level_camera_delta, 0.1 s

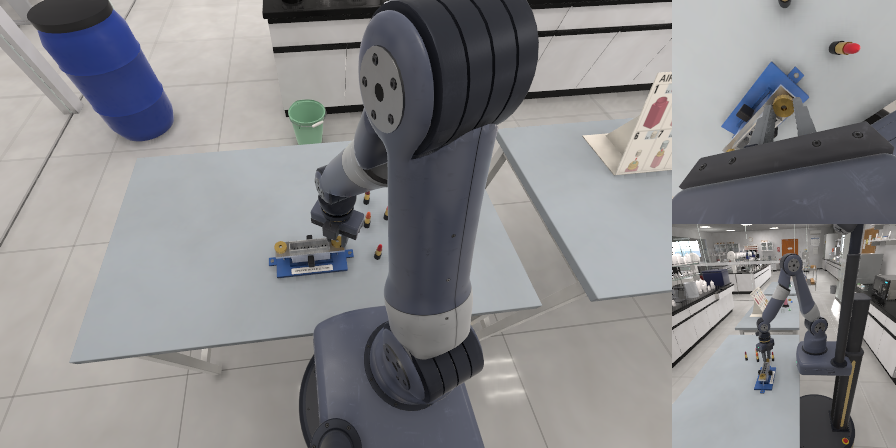R 4 640 349, 0 100 0, 91 0 -42, 28. Base. Head -7 58. Camera 735, 0 85 52, 100 0 0

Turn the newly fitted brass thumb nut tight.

R500499500500554500472 B500500500 E500500
